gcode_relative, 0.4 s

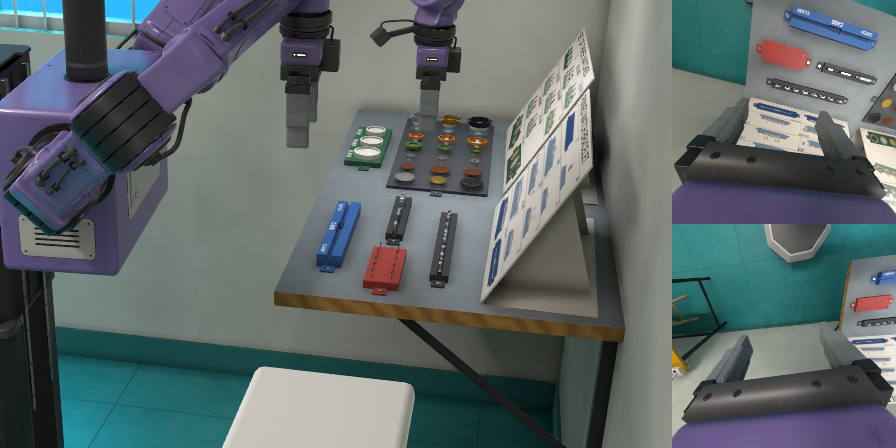R 387 -172 391, 0 0 -100, 0 100 0, 94. L 556 215 290, 0 0 -100, 1 100 0, 94. Base. Camera 530 -1562 868, -6 91 -40, 100 8 3

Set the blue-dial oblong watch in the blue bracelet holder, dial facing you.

T2 G91 G1 X-12.8 Y71.4 Z-41.4 A-0.2 B0.0 C-1.1 S94.0
